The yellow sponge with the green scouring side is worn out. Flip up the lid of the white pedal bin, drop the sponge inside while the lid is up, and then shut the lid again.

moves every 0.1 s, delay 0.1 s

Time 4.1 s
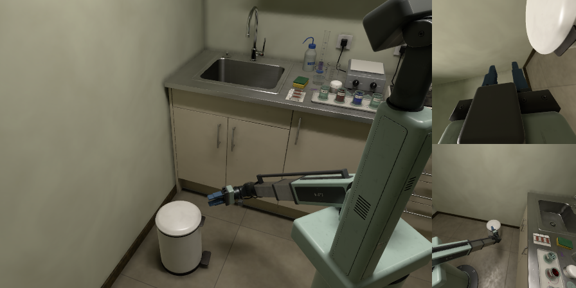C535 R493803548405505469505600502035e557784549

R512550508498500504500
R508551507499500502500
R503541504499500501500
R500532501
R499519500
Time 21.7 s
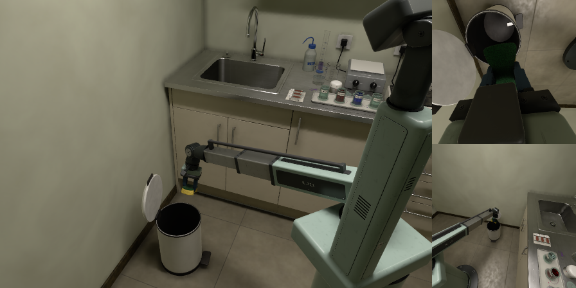C535 R465793555488598486597508476042e489731548

R482551491
R484551492499500501500
R485553494
R488552497
R490550499
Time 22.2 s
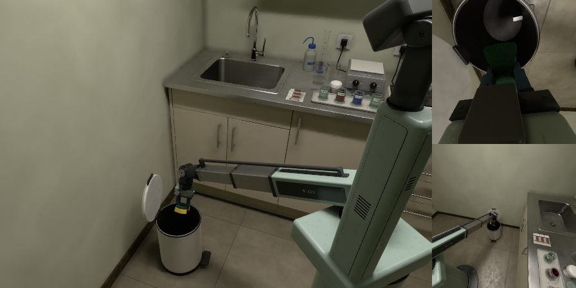C535 R455825551487598484597509477042e481758547

R492546500500499500538
R495533500
R497521500
R499510500
hold
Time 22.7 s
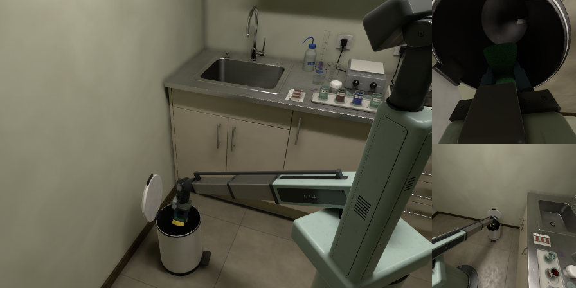C535 R452841551487598483597509478055e477773547

hold
hold
hold
hold
hold
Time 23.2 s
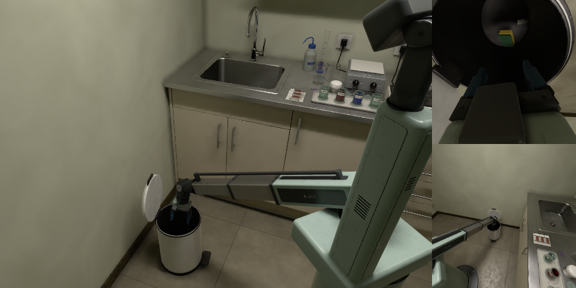C535 R452841551487598484597510478080e478773547

hold
hold
hold
hold
R499493500
R498484501500500500493
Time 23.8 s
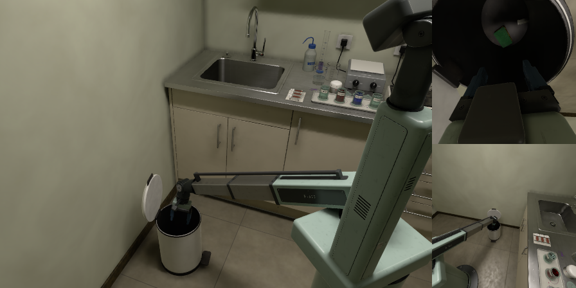C535 R452840551487598483597510478080e477772547

R496471501
R495460501500501500483
R494450501
R493446501500500501484
R493445501501500502500
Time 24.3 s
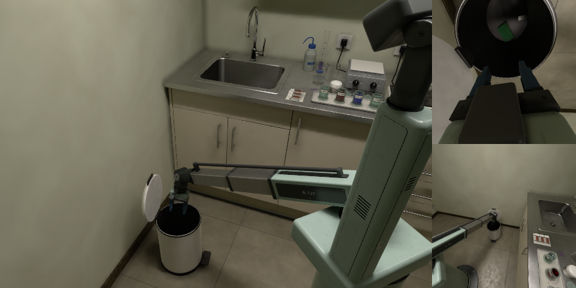C535 R449817552486598484597510478054e476751547

R492444502501500502490
R491446502500500502500
R489447503500501502492
R487447504501501502500
R483447505501500503500
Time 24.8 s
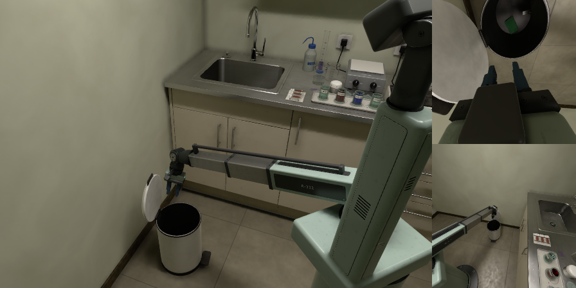C535 R444786553482597485596514477037e473724547

R477451507500500503500
R470455509500501502500
R463466512500501502500
R459477513
R465488512501500501500
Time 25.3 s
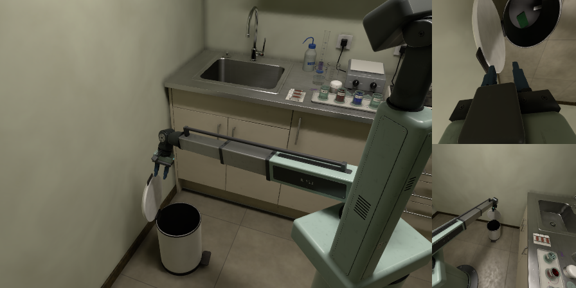C535 R426764559478597486595518476037e459705553

R476497508
R487500504
R495501502
R499500501
hold
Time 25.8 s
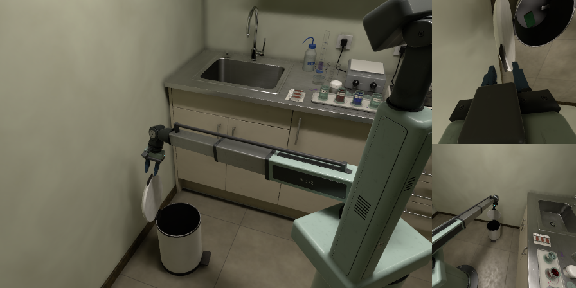C535 R419764561478597487595519476037e452705555

R500500500
hold
R500501500500500500497
R498506500
R496512499
R495519497500500500491
R496522496500500500489
